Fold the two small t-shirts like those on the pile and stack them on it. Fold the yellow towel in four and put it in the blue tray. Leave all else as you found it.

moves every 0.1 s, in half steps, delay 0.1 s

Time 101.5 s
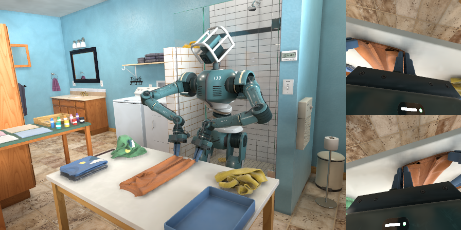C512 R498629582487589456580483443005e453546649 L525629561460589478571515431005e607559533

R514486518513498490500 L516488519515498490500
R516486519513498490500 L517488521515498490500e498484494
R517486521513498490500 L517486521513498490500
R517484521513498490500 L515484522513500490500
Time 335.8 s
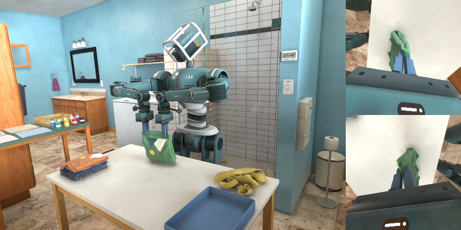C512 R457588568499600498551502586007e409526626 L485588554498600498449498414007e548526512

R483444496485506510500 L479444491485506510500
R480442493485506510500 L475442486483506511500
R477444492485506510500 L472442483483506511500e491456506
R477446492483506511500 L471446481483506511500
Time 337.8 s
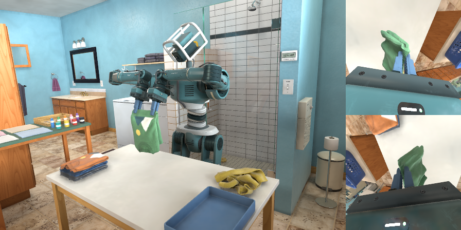C512 R446557564474591467556542571007e407509635 L471557545474591467444458429007e543507516

hold
hold
hold
hold
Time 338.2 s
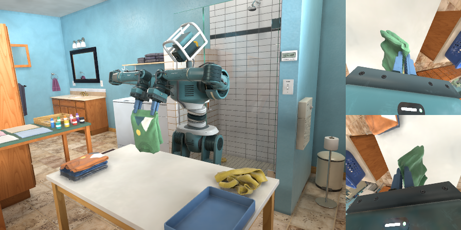C512 R446557564474591467556542572007e407509635 L471557545474591467444458429007e543507516

hold
hold
hold
B500499500
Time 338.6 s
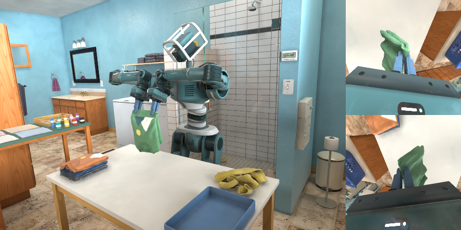C512 R446557564474591467556542572007e407509635 L471557545474591467444458429007e543507516

B500494500
B500486500
B501478500
B502474500
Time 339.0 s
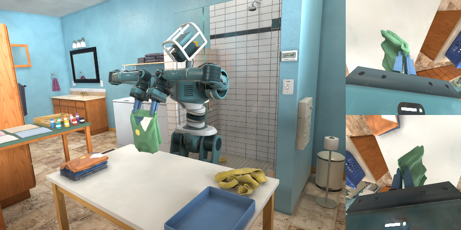C512 R444557565474591467556542572007e405509636 L469557547474591467444458429007e541507517

B502476500
B501481500
B501489500
hold
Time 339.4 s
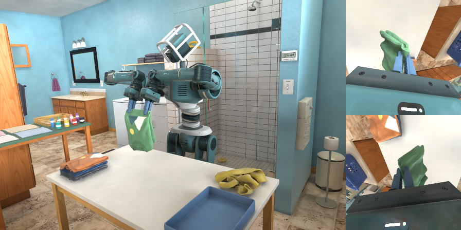C512 R435557571474591467556542571007e397509642 L460557553474591466444458429007e533507523

hold
B500499500
B500497500
B500496500
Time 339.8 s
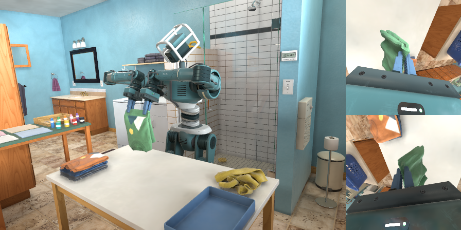C512 R435557571474591467556542572007e396509643 L460557553474591467444458429007e532507523

B500495500
L501500497 B500494500
B500494500
B500493500
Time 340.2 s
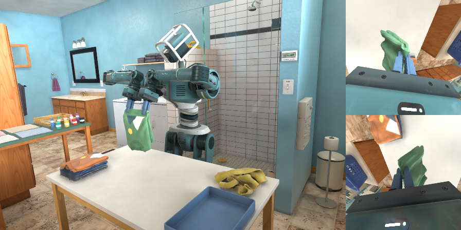C512 R433557573474591467556542572007e394509644 L458557554474591467444458429007e531507525

B501492500
B501491500
B501491500
B500491500
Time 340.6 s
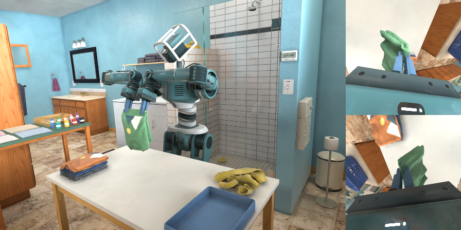C512 R431557575474591467556542571007e391509646 L456557556474591467444458429007e528507527

B500490500
B501490500
B501489500
B501489500
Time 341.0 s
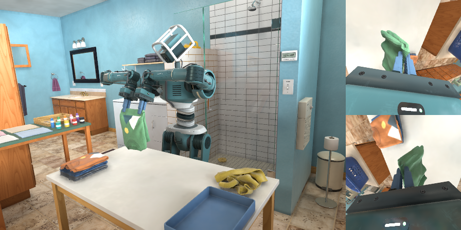C512 R427557577474591467556542571007e388509648 L452557559474591466444458429007e525507529

R500500500 B501489500
B501490500
B500490500
B500489500
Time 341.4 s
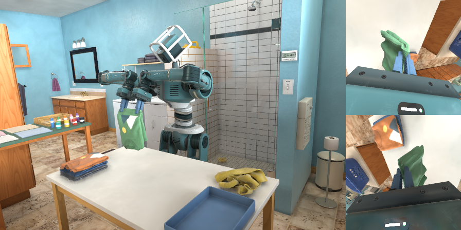C512 R423557580474591467556542571007e384509651 L448557561474591466444458429007e521507532

B501489500
B501490499
B501490499
B500491500
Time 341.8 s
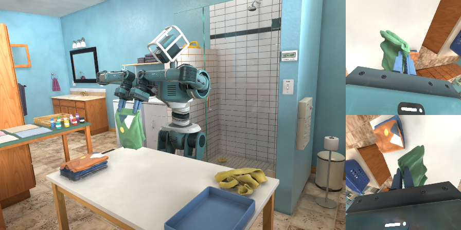C512 R419557583474591467556542571007e380509654 L444557564474591466444458429007e517507534

B500491501
B500492500
B501492500
B501493500
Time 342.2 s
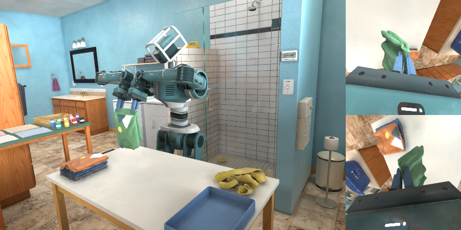C512 R417557585474591467556542571007e377509656 L442557567474591467444458429007e514507537

B501494500
B500495500
B500496500
B500497500
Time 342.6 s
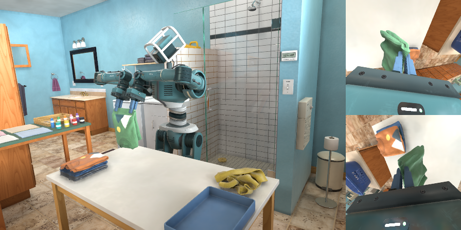C512 R414557586474591467556542571007e375509658 L439557568474591467444458429007e512507538

B500498500
B500498500
hold
hold
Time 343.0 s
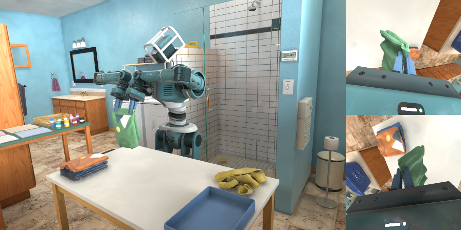C512 R413557587474591467556542571007e374509658 L438557569474591467444458429007e511507539

hold
hold
hold
hold
